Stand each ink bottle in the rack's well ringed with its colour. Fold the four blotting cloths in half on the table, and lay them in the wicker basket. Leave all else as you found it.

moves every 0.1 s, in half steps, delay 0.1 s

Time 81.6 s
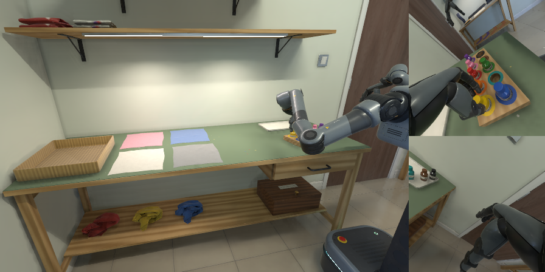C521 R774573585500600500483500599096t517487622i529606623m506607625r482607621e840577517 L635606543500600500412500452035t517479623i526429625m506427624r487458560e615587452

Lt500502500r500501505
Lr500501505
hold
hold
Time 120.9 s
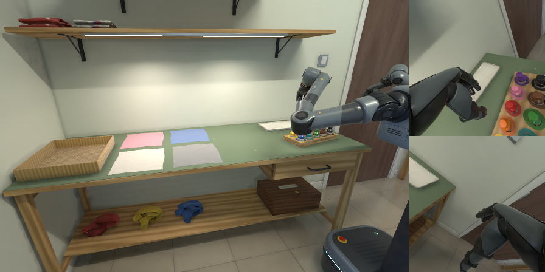C521 R774573585500600500483500599096t517487622i529606623m506607625r482607621e840576517 L651573561500600500487500401039t517481624i526425625m506426625r487460566e609570470

L500496504500492500500
L501498503
hold
L500500500
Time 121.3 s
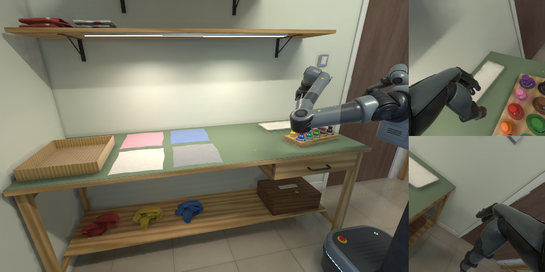C521 R774573585500600500483500599096t517487622i529606623m506607625r482607621e840576517 L651572562500600500492500400039t517481624i526425625m506426625r487460566e609570471

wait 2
Lt500503500i500495501m500498500r500500501
Lt499513501i501486502m500490501r500502513
Lt500523500i502476500m500479501r500489539
Lt500526498i502477498m500475501r497453552
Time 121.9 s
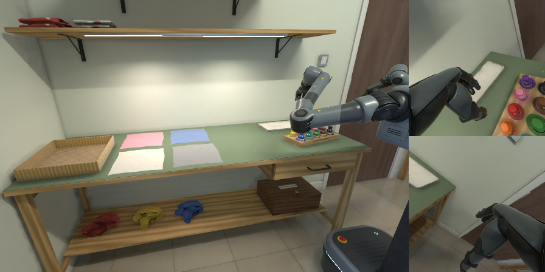C521 R774573585500600500483500599096t517487622i529606623m506607625r482607621e840576517 L651572562500600500492500400056t517489625i527415627m506419626r487462576e609570471

Lt500519497i502485497m500478499r495436537
Lt500510498i501493498r496454514
Lr498476499
Lr499489498
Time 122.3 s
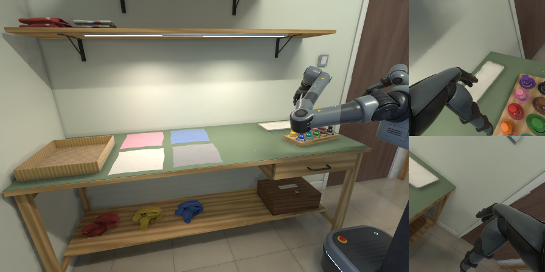C521 R774573585500600500483500599096t517487622i529606623m506607625r482607621e840576517 L651573562500600500492500400096t517512622i529396624m506394625r483402623e609570471

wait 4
Li500499500
hold
hold
hold
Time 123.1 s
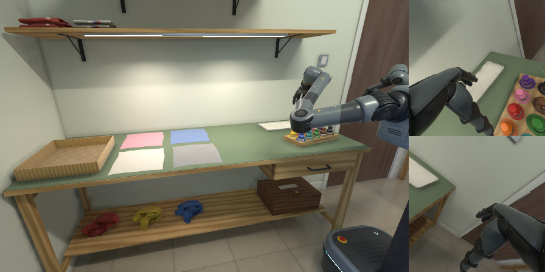C521 R774573585500600500483500599096t517487622i529606623m506607625r482607621e840576517 L651572562500600500492500400096t517513622i529394623m506393625r482393621e609570471

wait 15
B500500501
B499500506
B498500514
B496500524
B495500533
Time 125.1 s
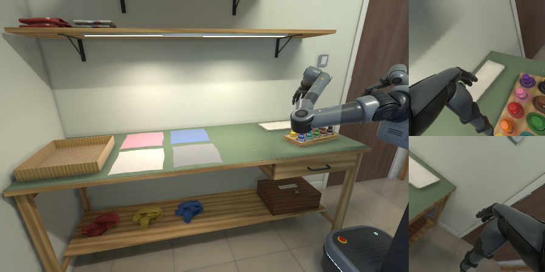C521 R771573585500600500480500598096t517487622i529606623m506607625r482607621e838576520 L649572560500600500494500400096t517513622i529394623m506393625r482393621e608570465

R496498498 L497500497 B494500541
B493500548
B492500554
B491499560
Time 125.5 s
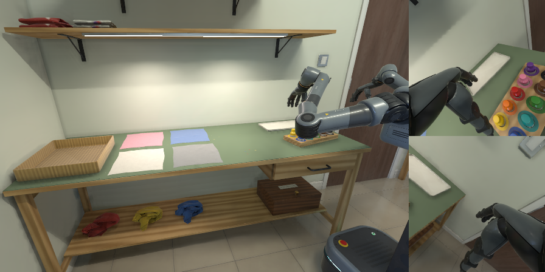C521 R754573586500600500468500595096t517487622i529606623m506607625r482607621e827576530 L635573545500600500507500400096t517513622i529394623m506393625r482393621e608570445

R498500499 B490499566
L499498497 B489499571
B488499575
B488499579
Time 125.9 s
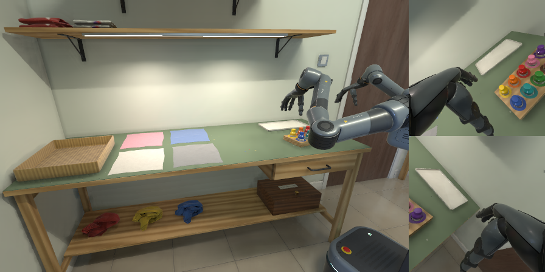C521 R726573582500600500450500587096t517487622i529606623m506607625r482607621e809576543 L619572519500600500527500404096t517513622i529394623m506393625r482393621e612570414

B487499582
B487499584
B487499584
B487499584
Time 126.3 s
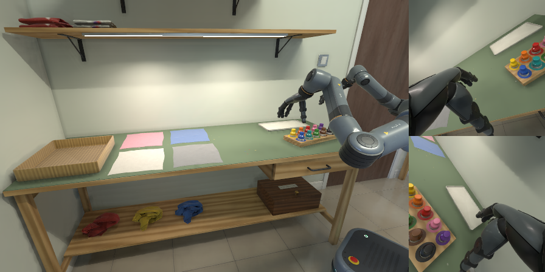C521 R695573570500600500431500572096t517487622i529606623m506607625r482607621e784576553 L606572483500600500549500413096t517513622i529394623m506393625r482393621e625570379

L500500500 B487499584
B488499583
B488499579
B488499575
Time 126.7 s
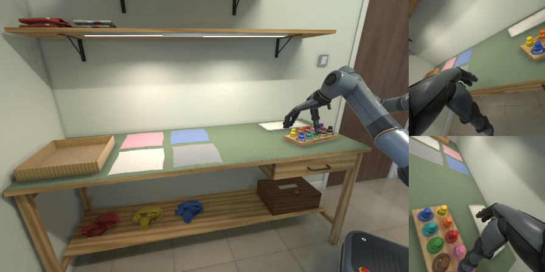C521 R667573551500600500415500553096t517487622i529606623m506607625r482607621e758576556 L602572444500600500569500428096t517513622i529394623m506393625r482393621e646570349

B489499571
B490499566
B491499560
B491499554
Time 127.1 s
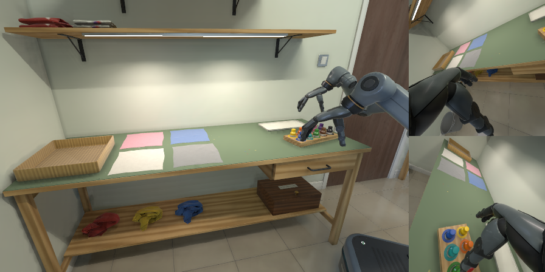C521 R648573530500600500406500534096t517487622i529606623m506607625r482607621e737576554 L607572412500600500583500444096t517513622i529394623m506393625r482393621e668570329

R501500503 L501500503 B492499547
B494499539
B495499531
B496500523
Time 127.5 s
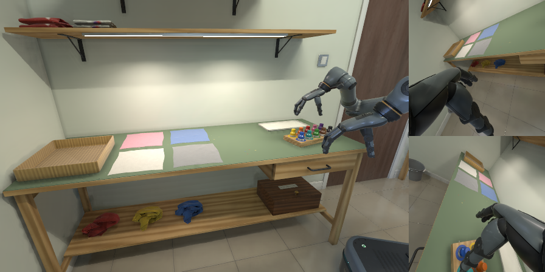C521 R638572515500600500402500521096t517487622i529606623m506607625r482607621e724576551 L613572392500600500589500455096t517513622i529394623m506393625r482393621e684570318

R501500503 L499500502 B498500515
L498500504 B500500508
L498500504 B503500509
B511500521
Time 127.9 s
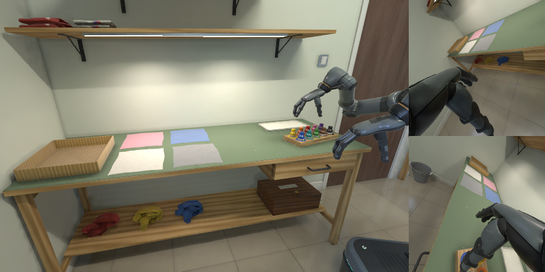C521 R636572510500600500401500517096t517487622i529606623m506607625r482607621e721576550 L615572387500600500591500459096t517513622i529394623m506393625r482393621e688570316

L499500497 B520500540
R493502495 L495504496500500500500 B527501556
L496504494 B531502566
B533502570
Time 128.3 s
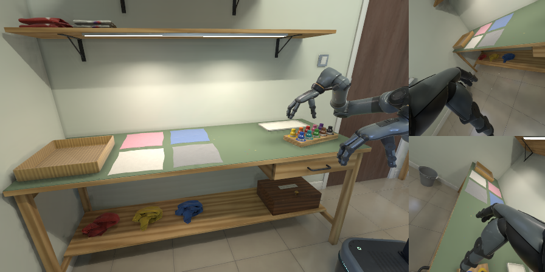C521 R617573497500600500400500505096t517487622i529606623m506607625r482607621e693576545 L612573372500600500595500470096t517513622i529394623m506393625r482393621e694570309

B533502567
B529502559
B523501547
L502500501 B515501530
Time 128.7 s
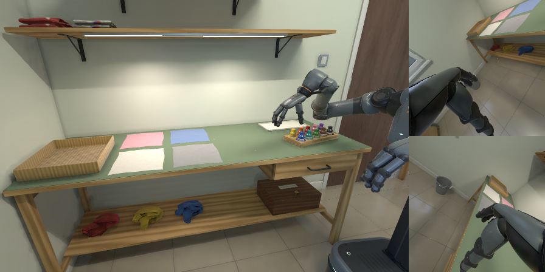C521 R593573470500600500401500486096t517487622i529606623m506607625r482607621e660576533 L612573347500600500599500489096t517513622i529394623m506393625r482393621e704570301

R505498504 L503498503 B507500512
R506498507 L502496505 B505500501
L502496505 B510500497
B518500498
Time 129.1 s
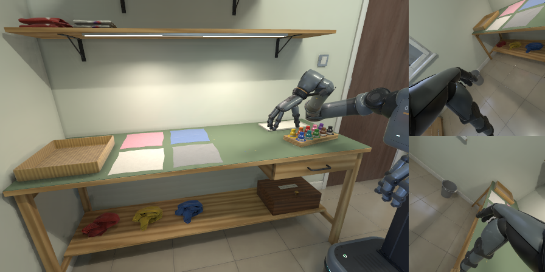C521 R589572465500600500402500482096t517487622i529606623m506607625r482607621e655576531 L612572342500600500600500492096t517513622i529394623m506393625r482393621e702570300

B525500500
B532500501
B539500502
B546500502
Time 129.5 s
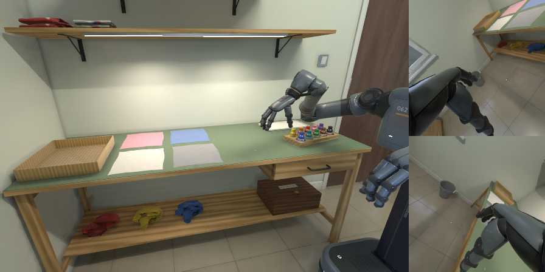C521 R577572463500600500402500483096t517487622i529606623m506607625r482607621e642576529 L600572340500600500600500492096t517513622i529394623m506393625r482393621e689570298

B551500502
B556500501
B561500501
B564500501
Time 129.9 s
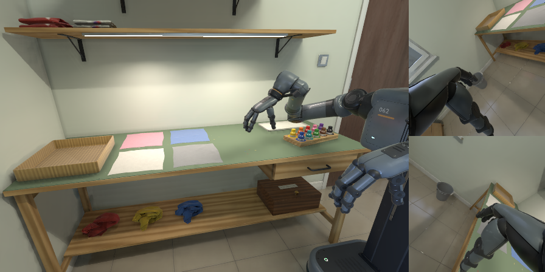C521 R555572459500600500402500482096t517487622i529606623m506607625r482607621e618576524 L577572336500600500600500492096t517513622i529394623m506393625r482393621e666570293

B567501501
B571501501
B572500500
B573500499
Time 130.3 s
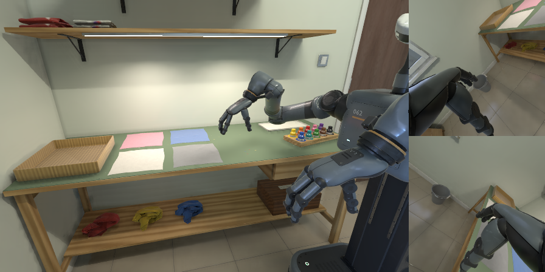C521 R525572452500600500402500482096t517487622i529606623m506607625r482607621e588576518 L549572330500600500600500493096t517513622i529394623m506393625r482393621e637570288

B572500500
B572500501
B570500500
B568500501
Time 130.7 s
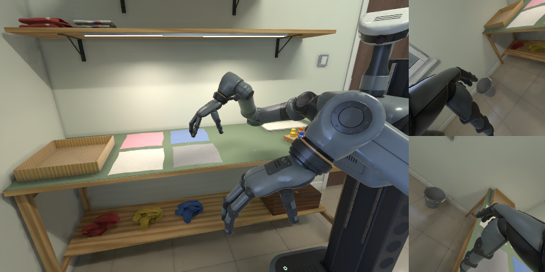C521 R495573447500600500402500482096t517487622i529606623m506607625r482607621e557576513 L518572324500600500600500493096t517513622i529394623m506393625r482393621e607570282

B565500501
B561500501
B557500501
B551500501
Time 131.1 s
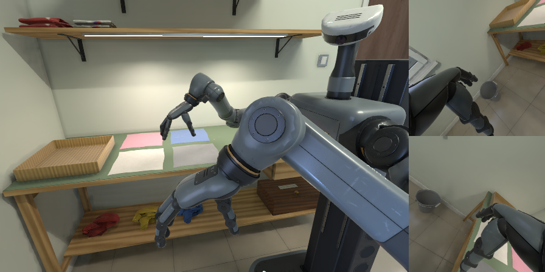C521 R467573441500600500402500481096t517487622i529606623m506607625r482607621e531576507 L491573318500600500600500493096t517513622i529394623m506393625r482393621e581570277

B545500500
B539500500
B533500500
B525500501
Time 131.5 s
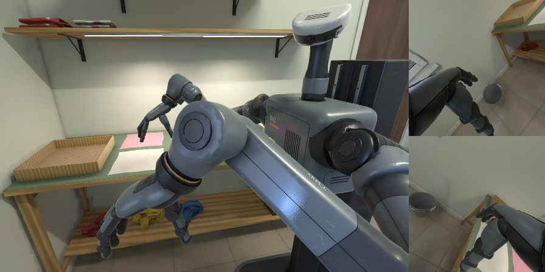C521 R449573437500600500402500481096t517487622i529606623m506607625r482607621e514576504 L472573315500600500600500493096t517513622i529394623m506393625r482393621e564570274

B518500500
B511500500
hold
hold
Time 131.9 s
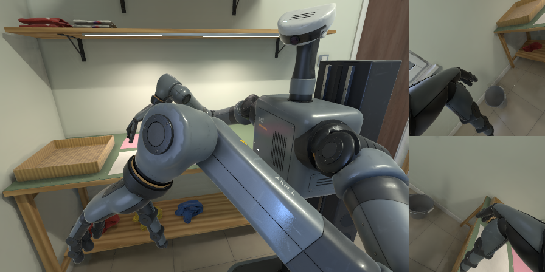C521 R442573436500600500402500481096t517487622i529606623m506607625r482607621e508576503 L466573313500600500600500493096t517513622i529394623m506393625r482393621e559570272

hold
hold
hold
hold
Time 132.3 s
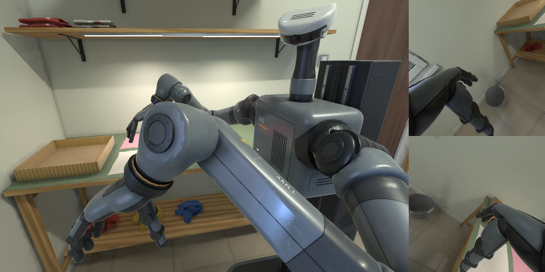C521 R442573436500600500402500481096t517487622i529606623m506607625r482607621e508576503 L466572313500600500600500493096t517513622i529394623m506393625r482393621e559570273

hold
hold
hold
hold
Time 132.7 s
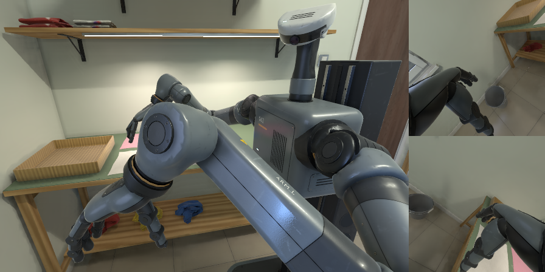C521 R442573436500600500402500481096t517487622i529606623m506607625r482607621e509576503 L466572313500600500600500493096t517513622i529394623m506393625r482393621e559570273

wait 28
B504500500
B512500500
B523500500
B533500501
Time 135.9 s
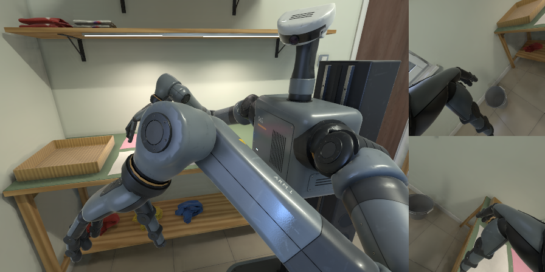C521 R440572436499600500402499481096t517487622i529606623m506607625r482607621e504576502 L464572313500600500600500493096t517513622i529394623m506393625r482393621e554570272

B543500501
B551500501
B558500501
B563500501
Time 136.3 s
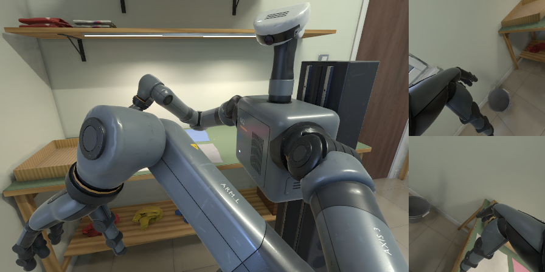C521 R417572431500600500402500481096t517487622i529606623m506607625r482607621e483576498 L441572308500600500600500494096t517513622i529394623m506393625r482393621e533570267

B566500501
B568500501
B567500501
B565500501
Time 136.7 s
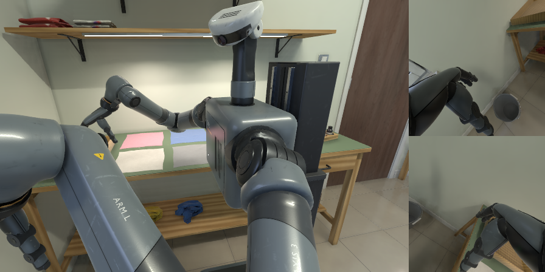C521 R391573426500600500402500481096t517487622i529606623m506607625r482607621e454576492 L416572303500600500600500494096t517513622i529394623m506393625r482393621e505570262

B560500501
B554500501
B547500501
B537500501
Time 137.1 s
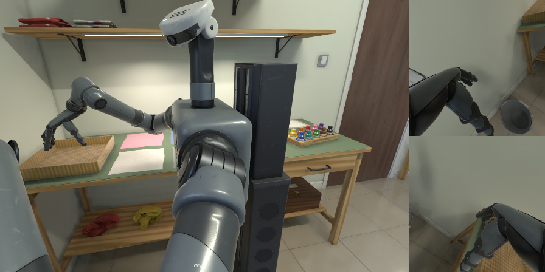C521 R366573420500600500402500481096t517487622i529606623m506607625r482607621e430576487 L391573297500600500600500494096t517513622i529394623m506393625r482393621e482570257

B528500501
B517500500
B507500499
B501500496
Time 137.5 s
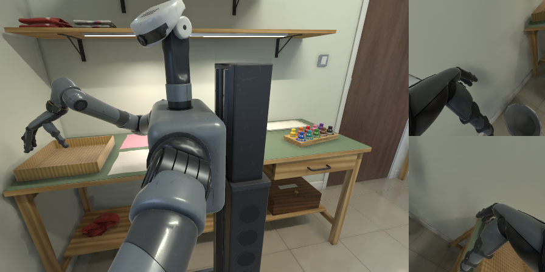C521 R356573418500600500402500480096t517487622i529606623m506607625r482607621e422576485 L381573295500600500600500494096t517513622i529394623m506393625r482393621e474570255

B501500490
B503500481
B504500474
R497502503 B505500468
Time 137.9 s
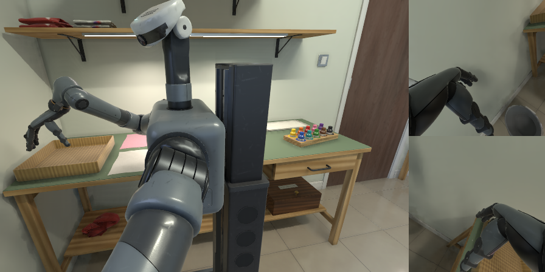C521 R357572423500600500401500484096t517487622i529606623m506607625r482607621e426576488 L378572299500600500600500491096t517513622i529394623m506393625r482393621e467570256

B506500462
L501498503 B508500456
B509500451
R499502502 B510500445
